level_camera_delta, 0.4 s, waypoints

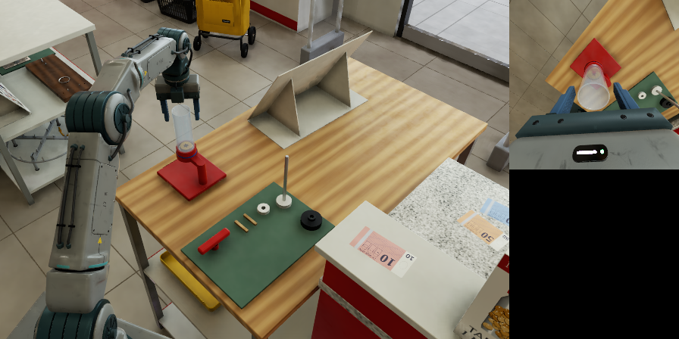R -200 808 1014, 0 100 1, 100 0 6, 72. Camera 1044, 0 71 71, 100 0 0

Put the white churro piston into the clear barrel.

R498500501500504500500
